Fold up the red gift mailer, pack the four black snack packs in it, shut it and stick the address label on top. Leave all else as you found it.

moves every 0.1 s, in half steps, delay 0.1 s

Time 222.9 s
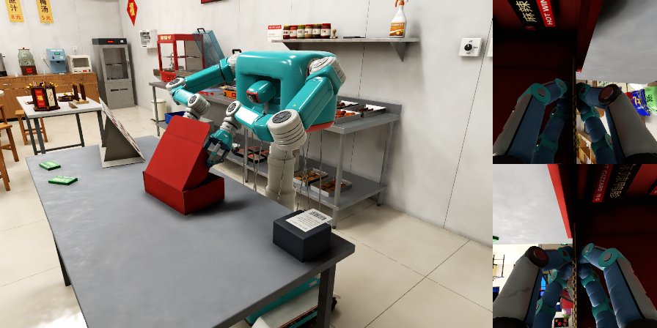C521 R424600557450572451509448415002t500492622i507500622m500507623r492500622e418556648 L466600515451571450585552491001t500507623i508500622m500492624r493500624e529561479

Rt500501500i499500500m500499500r501500500 Lt499484490m498524484
Rt500499500i501500500m500501500r499500500 Lt499484490m498524484
Rt500498500i502500500m500503500r498500500 Lt499484490m497524484
Rt500497499i503500499m500503499r497500499 Lt499484490i481500488m497524484
Rt500493499i508500499m500509499r493500499 Lt499484490m497524484
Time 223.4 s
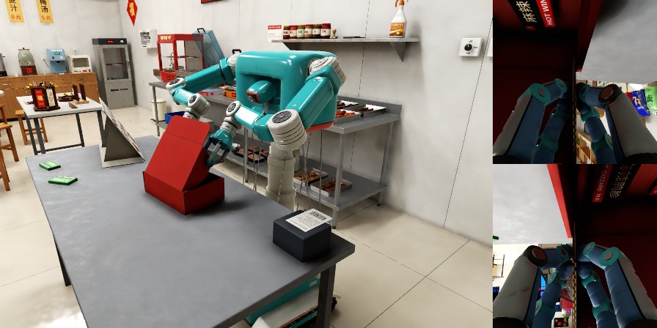C521 R424600557450572451509448415006t500489623i509500623m500509623r489500623e418556648 L466600515451571450585552491001t500507623i508500622m500492624r493500624e529561479

Rt500483500i518500500m500519499r482500500 Lt499484490m497524484
Rt500481500i516500501m500517501r480500500 Lt499484490m497524484
Rt500483499i511500501m500511500r486500500 Lt499484490m497524484
Rt500495500m500504501r496500501 Lt499484490m497524484
Rt500502500r502500500 Lt499484490m497524484
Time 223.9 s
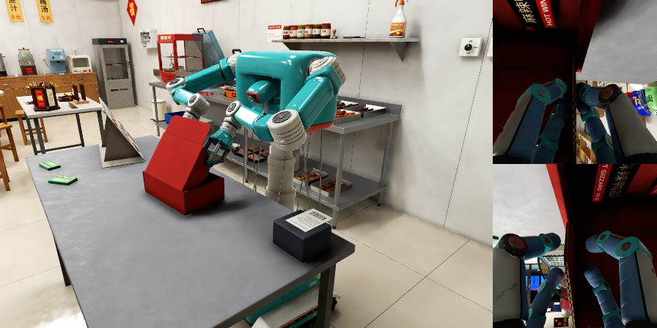C521 R424600557450572451509448415042t500470623i525500623m500525623r472500622e418556648 L466600515451571450585552490001t500507623i508500622m500492624r493500624e529561479

Rt500505501r503500501 Lt499484490m497524484
Lt499484490m497524484
Rt500502500 Lt499484490m497524484
R505488507 Lt499484490m497524484
R520470520t500501500 Lt499484490m497524484
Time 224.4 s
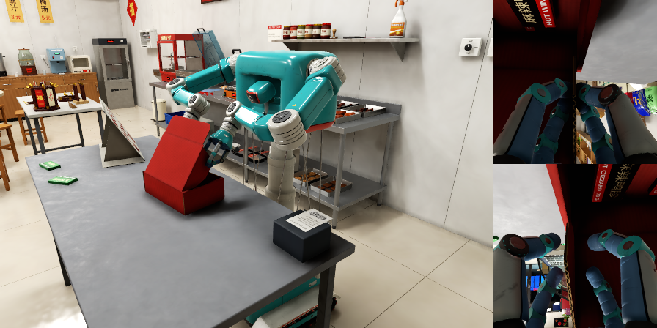C521 R424600557450572451509448415041t500472623i526500623m500526623r473500623e418556648 L466600515451571450585552490001t500507623i508500622m500492624r493500624e529561479

R523454534 Lt499484490m497524484r524500483
R513450542 Lt499484490m497524484
R493452548500498502500e487460545 Lt499484490m497524484
R474454556501494504500 Lt499484490i482500488m497524484
R471454549500480510500 Lt499484490m497524484
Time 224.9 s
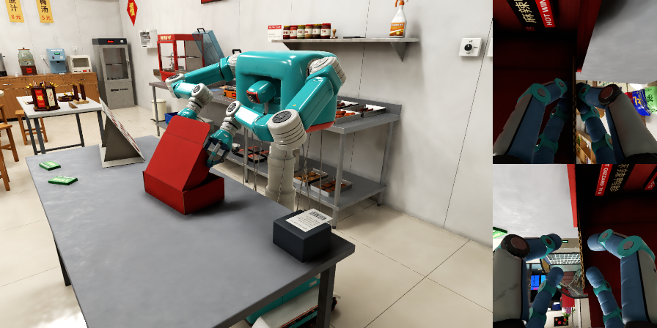C521 R427590566450572451510448415040t500473623i526500623m500526623r473500623e416549655 L466600515451571450585552490001t500507623i508500622m500492624r493500623e528561479

R489456525500456520500 Lt499484490m496524484
R508456500500436531500 Lt499484489m496524484
R520458488499426537500 Lt499484489m496524484
R525458483499424537500 Lt499484489m496524483
R525458483499422537500e507438535 Lt499484489m496524483
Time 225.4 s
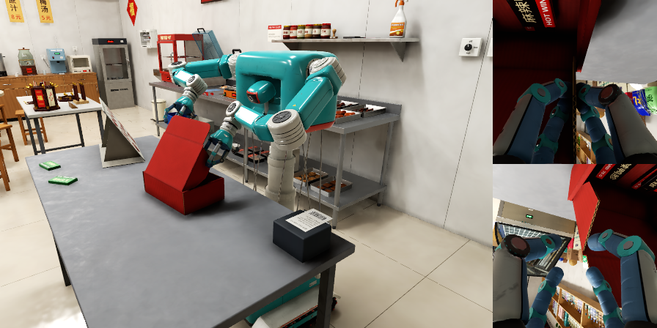C521 R425578571462562431556456430040t500473623i526500623m500526623r473500623e416536673 L466600515451571450585552490001t500507623i508500622m500492624r493500623e529561479

R525458483500420539500e509428523 Lt499484490m496524484
R525458481500420539500e506420509 Lt499484490m496524484
R523462481500428533500e505416487 Lt499484490m496524484
R517470484499448525500e506426476 Lt499484490m496524484
R513476485498460521500e505434473 Lt499484490m496524484
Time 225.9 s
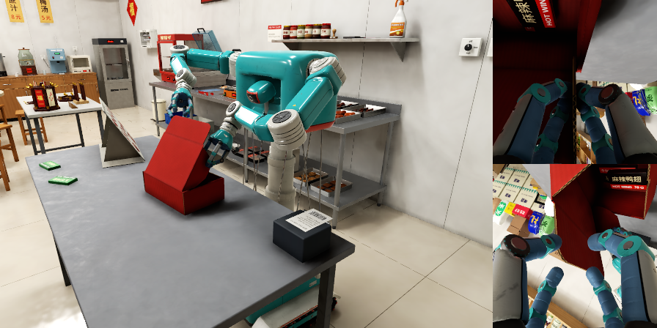C521 R433567565499555417598485489040t500473623i526500623m500526623r473500623e418516677 L466600515451571450585552490001t500507623i508500622m500492624r493500623e529561479

R514484487499464516500 Lt499484490m496524484
R513490481499468515500 Lt499484490m496524484
R515504464501474514500 Lt499484490m496524484
R517518452502482510500 Lt499484490m496524484
R514522456501490504500 Lt499484490m496524484
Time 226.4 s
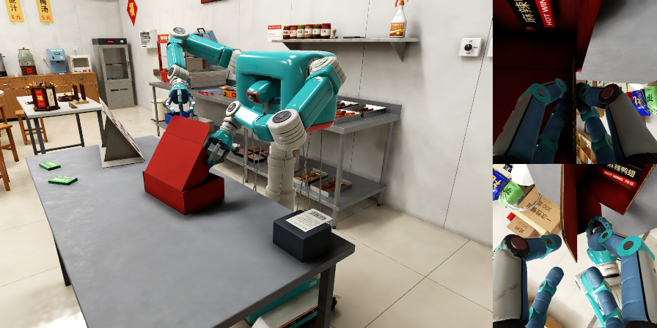C521 R437564559517556419598501521040t500473623i526500623m500526623r473500623e419498665 L466600515451571450585552490001t500507623i508500622m500492624r493500623e529561479

R510522467t500505500i496500500m500494500r506500500 Lt499484490i483500489m496524484
R507518474 Lt499484490m496524484
R506514478t500505500i496500500r506500500 Lt499484490m496524484
Rt500505500i496500500m500494499r506500499 Lt499484490m496524484
Rt500505500i496500500m500494500r506500500 Lt499484490m496524484
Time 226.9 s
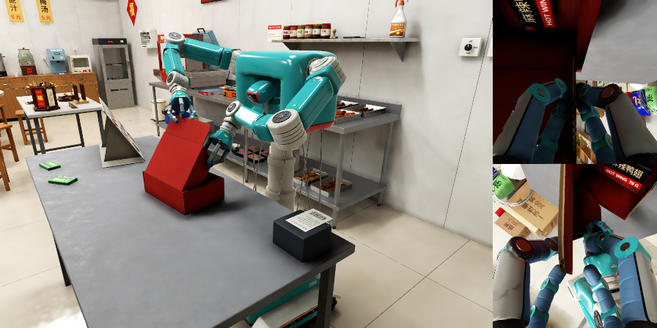C521 R439570550520556420597502526030t500478623i523500623m500522623r478500624e416505655 L466600515451571450585552490001t500507623i508500622m500492624r493500623e529561479

Rt500505500i496500500r506500500 Lt499484489m496524483r525500482
Rt500505500i496500500m500495500r505500500 Lt499484489m496524483
R502498500t500499500i495500500m500494500r506500499 Lt499484489m496524483
Rm500494500r501500499 Lt499484490m496524484
Ri495500500m500494499 Lt499484490m496523484
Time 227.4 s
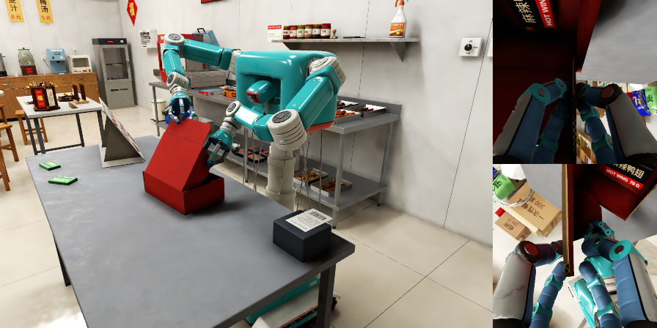C521 R439570549520556420597502525018t500483624i518500623m500515623r484500624e416506655 L466600515451571450585552490001t500507623i508500622m500492624r493500623e529561479

R500498502i495500500m500494500 Lt498484490m496523484
Ri495500500m500494500 Lt498484489m496523483
Ri495500500m500495500 Lt498484489m496523483
Ri495500500m500494500 Lt498484489m496523484
Ri495500500 Lt498484489m496523484
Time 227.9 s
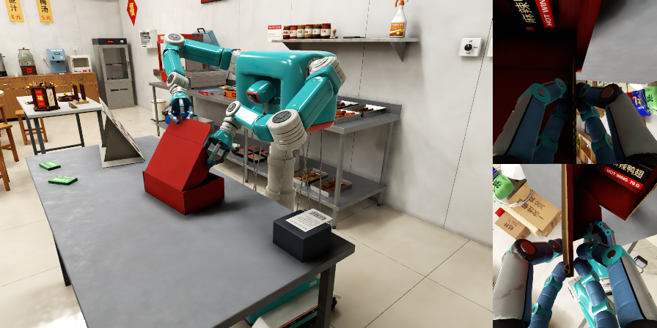C521 R439570549520556420597502525013t500481623i511500623m500507624r484500623e416506655 L466600515451571450585552490001t500507623i508500622m500492623r493500623e529561479

Ri494500500m500497499 Lt498484490m495523484
Ri493500499 Lt498484490m495523484
Rt500505498i491500495m500490495r507500497 Lt498484490m495523484
Rt500511495i483500489m500482489r516500492 Lt498484489m495523484
Rt500516492i476500482m500474482r523500487 Lt498484490m495523484
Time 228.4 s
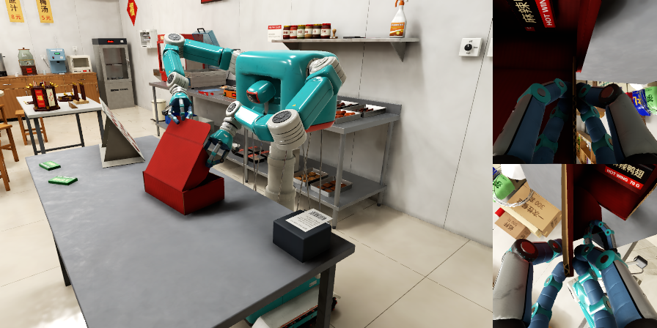C521 R439570549520556420597502525010t500482623i508500625m500505624r484500623e416506655 L466600515451571450585552490001t500507623i508500622m500492623r493500623e529561479

Rt500510495i481500487m500479486r517500491 Lt498484490m495523484
Rt500506497i484500489m500482488r512500493 Lt498484490i484501490m495523484
Lt499488493i488500493m498517490r518500488
Rr512500493 Lt500496498i496500498m499505497r506500497
Lt500501500i501500500m500499500r499500500
